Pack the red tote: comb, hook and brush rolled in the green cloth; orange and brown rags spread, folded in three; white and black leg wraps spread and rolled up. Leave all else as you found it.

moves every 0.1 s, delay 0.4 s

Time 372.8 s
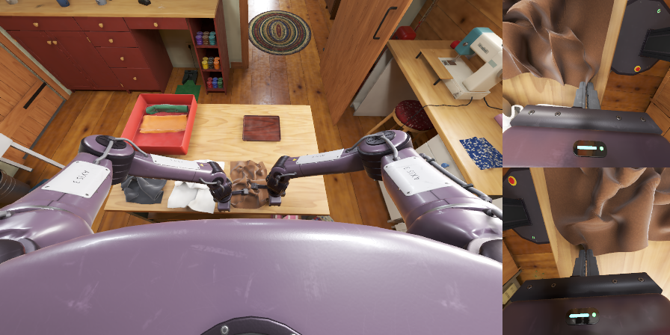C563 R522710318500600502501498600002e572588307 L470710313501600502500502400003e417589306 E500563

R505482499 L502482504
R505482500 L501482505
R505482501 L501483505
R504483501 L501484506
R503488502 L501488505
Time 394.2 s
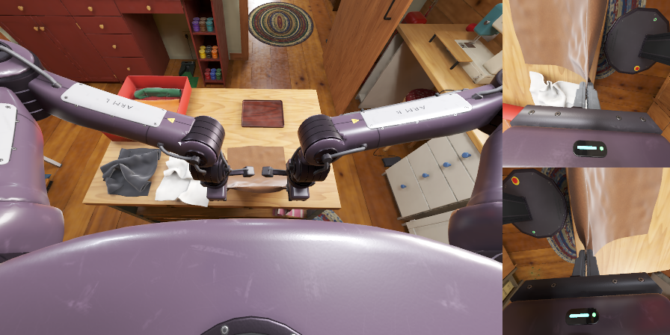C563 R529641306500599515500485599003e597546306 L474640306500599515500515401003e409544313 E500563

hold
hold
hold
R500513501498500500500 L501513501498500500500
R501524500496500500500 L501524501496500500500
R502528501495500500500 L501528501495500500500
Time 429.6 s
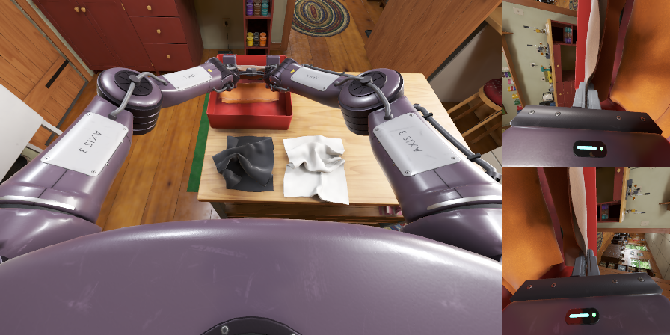C563 R519626436501545589500411545004e555561315 L480626436501545589499589455004e445561316 E500563

R502512491493500500500 L501511492493500500500
R501510490493500500500 L501510491492500500500
R501510490492500500500 L501510491492500500500
R502510490492500500500 L501511491493500500500
R501511490492500500500 L501511491493500500500
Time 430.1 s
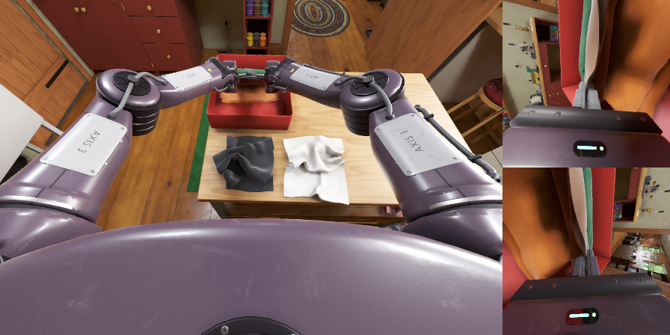C563 R519633431501556583500417556004e555561315 L480633431501556583499583444004e445561316 E500563

R501511490493501500500 L501511490492500501500
R501511490493500500500 L501510491492500501500
R501507494495500501500 L501507495
hold
R501502500
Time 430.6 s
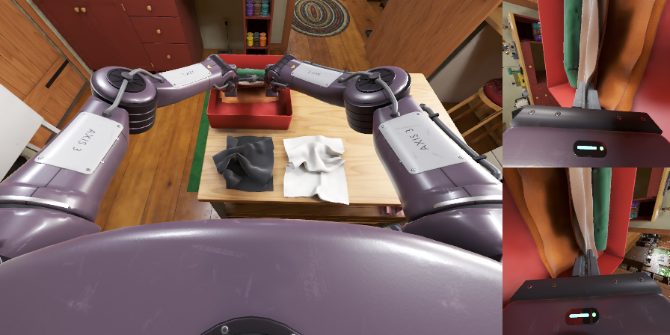C563 R519638426501567574500426567004e556561315 L480637426501567575499575433004e444560316 E500563

hold
hold
hold
hold
hold
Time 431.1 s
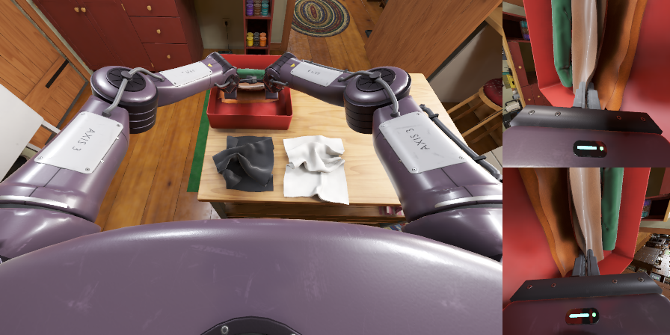C563 R519640423500571570501430571004e556560315 L480639423501570571499571430004e444560316 E500563

R501503498497500500500 L501502499496500500500
R501503496495500500532 L501503496494500500532
R501503497496500500500
R501502499 L501502500
L501502501499499500500
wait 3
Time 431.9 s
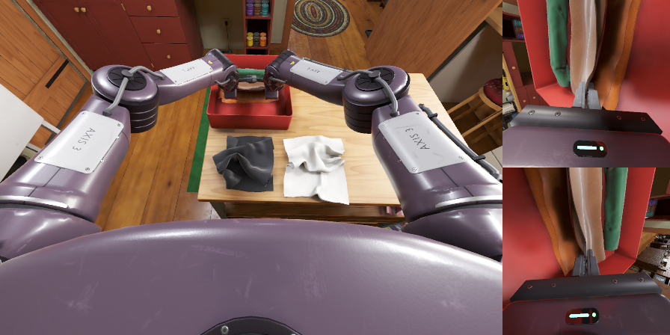C563 R519640422500574567501433574004e555560315 L480640422501574567499567426012e445560316 E500563

hold
hold
hold
R501501500 L501501501
R501499494498500500500 L501499496499501500500
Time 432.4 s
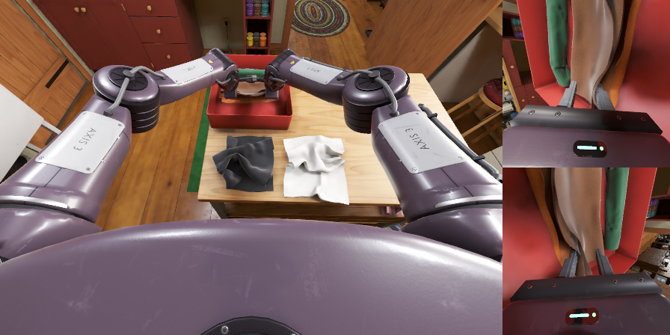C563 R519640422500574567501433574036e555560315 L479640422500574567500567426036e446560316 E500563

R502497489497500500503 L501497490497500500503
R502495487497500500500 L501495487496500500500e483485501
R501495486496500500500 L502495487496500500500
R501495486496500500500 L500495487497500500500
R501496486496500500504 L500496486497500500500
R500496486496500500500 L501496487496500500500
